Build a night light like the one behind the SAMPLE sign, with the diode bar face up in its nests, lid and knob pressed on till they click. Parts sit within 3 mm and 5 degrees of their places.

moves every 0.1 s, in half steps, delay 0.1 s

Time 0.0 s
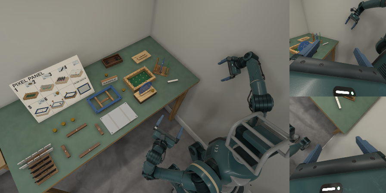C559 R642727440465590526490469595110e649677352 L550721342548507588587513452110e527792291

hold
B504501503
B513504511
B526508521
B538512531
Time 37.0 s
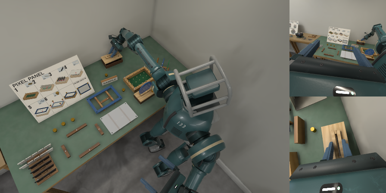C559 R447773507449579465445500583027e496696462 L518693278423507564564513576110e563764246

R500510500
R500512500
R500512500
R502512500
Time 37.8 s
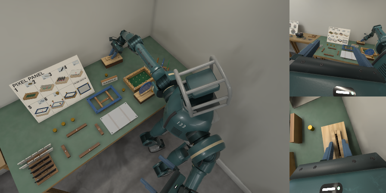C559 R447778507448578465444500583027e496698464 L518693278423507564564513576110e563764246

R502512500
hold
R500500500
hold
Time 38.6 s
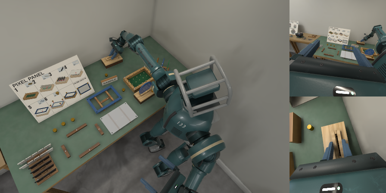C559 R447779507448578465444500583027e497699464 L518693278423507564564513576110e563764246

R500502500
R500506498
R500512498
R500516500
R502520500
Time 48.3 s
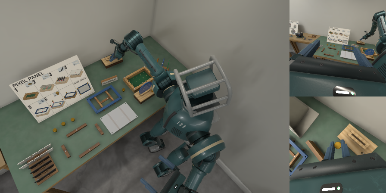C559 R450763488440580504506500600021e494667433 L518693278423507564564513576110e563764246

R517504529502538500500
R519504529502538500500
R517504529500538500500
R519506529500540500500
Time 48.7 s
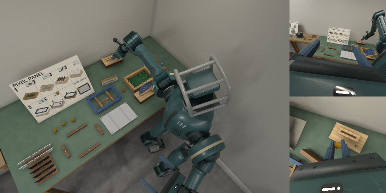C559 R454763495443579521534500594021e492666431 L518693278423507564564513576110e563764246

R519508529500538500500
R519510529502538500500
R521516529500538500500
R521522527500538500500
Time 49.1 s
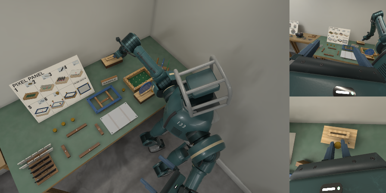C559 R458765501451579537560500580021e490668429 L518693278423507564564513576110e563764246

R519524527500534500500
R517526523500530498500
R511522516500524498500
R508514510502516500500
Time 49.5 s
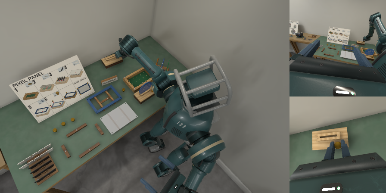C559 R462770507462580548578500562021e487672430 L518693278423507564564513576110e563764246

R504508504502508500500
R504506502500504500500
hold
hold
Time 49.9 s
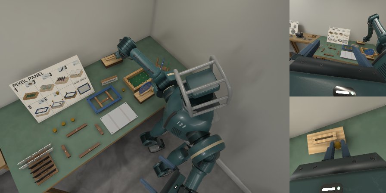C559 R463773508467579551583499556021e485674429 L518693278423507564564513576110e563764246

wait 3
R500500502
R498502506
R496502508
R496502508
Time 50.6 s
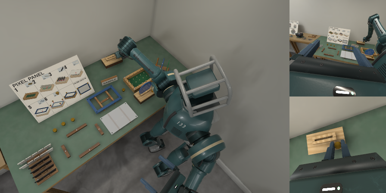C559 R463773509467579551583499556021e485674430 L518693278423507564564513576110e563764246

R496502506
R498504506
R498506504
R498508502
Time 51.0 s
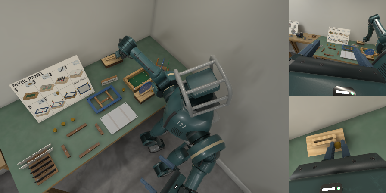C559 R462773510467579551583499556021e485675432 L518693278423507564564513576110e563764246

R498510500
R500510500
R500512500
R500510500
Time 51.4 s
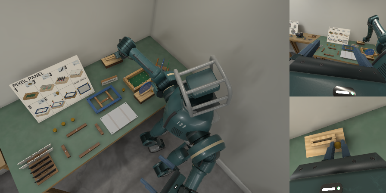C559 R462776511467579551583499555021e484677432 L518693278423507564564513576110e563764246

R500506500
hold
R500500500
hold
R500502500
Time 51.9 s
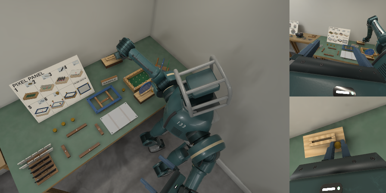C559 R462777511467579551583499556021e483678432 L518693278423507564564513576110e563764246

R500508500
R500516500
R500522500
R500532500
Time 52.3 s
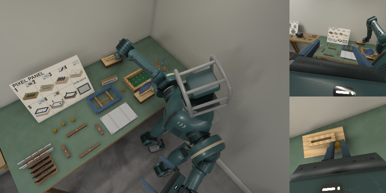C559 R462778511466579552583499556021e482679432 L518693278423507564564513576110e563764246

R500538500
R500540500496502498500
R500538500
R500536500
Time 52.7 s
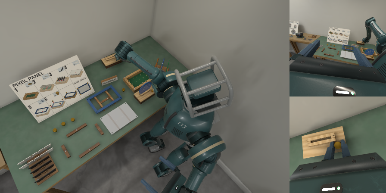C559 R462779511465577553583499555021e480682431 L519693278423507564564513576110e563764246

R500528500
R500518500
R500510500
R500504500
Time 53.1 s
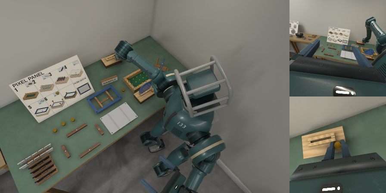C559 R462779511466578553583500555021e480682430 L518693278423507564564513576110e563764246

R500502500
hold
hold
R500502500498500500513
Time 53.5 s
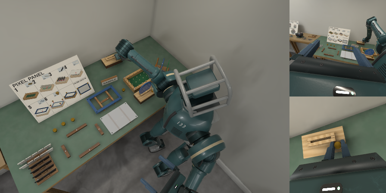C559 R462779511466579552584500555021e482680431 L518693278423507564564513576110e563764246

hold
hold
hold
R502492500
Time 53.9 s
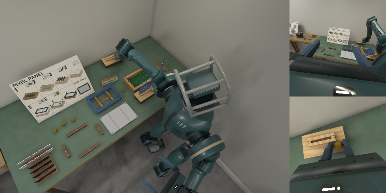C559 R462779511466579551583500555034e482680432 L518693278423507564564513576110e563764246

R500474500
R502454500
R508444500502502500500
R516438499502504500500
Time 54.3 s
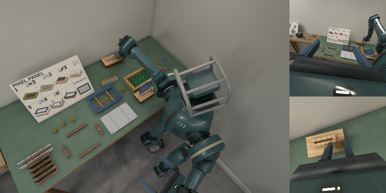C559 R462772511466579551584500555034e486675432 L518693278423507564564513576110e563764246

R522428499502506500500
R526422499504508500500e559438484
R526428499504508502500e541454471
R520442499502506502500e519472465
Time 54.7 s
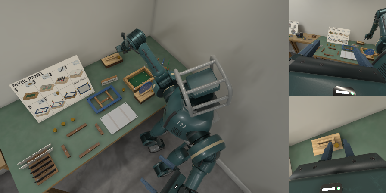C559 R467757510469578555586499551034e497662430 L518693279423507564564513576110e563764246

R514460501502504500500e503488468
R510478500
hold
hold
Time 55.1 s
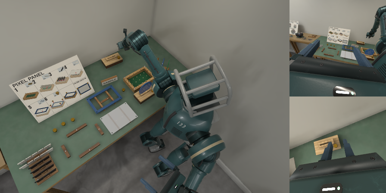C559 R470749510470577556587499549034e500658424 L518693278423507564564513576110e563764246

hold
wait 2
R496500500
hold
hold
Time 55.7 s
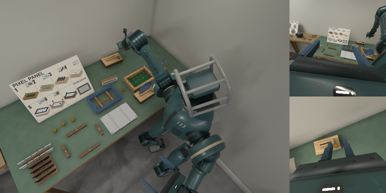C559 R470749510470577556587499549034e499658424 L518693278423507564564513576110e563764246

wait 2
B503503494
B509509483
B515516470
B521521459
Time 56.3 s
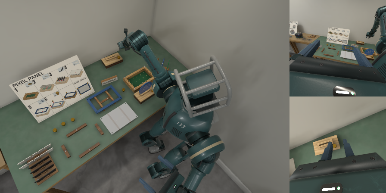C559 R472749511471577557588499547034e500658423 L516693278425507565565514574110e560764244

B526525450
B530529442
B532532437
B534533434
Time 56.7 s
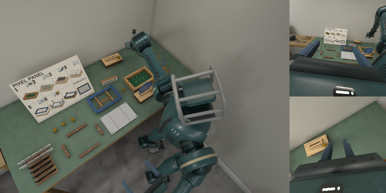C559 R489749511479577560594499534034e504658420 L499693274435507575575513564110e538764235

B535533433
B534532435
B531530439
B527527446
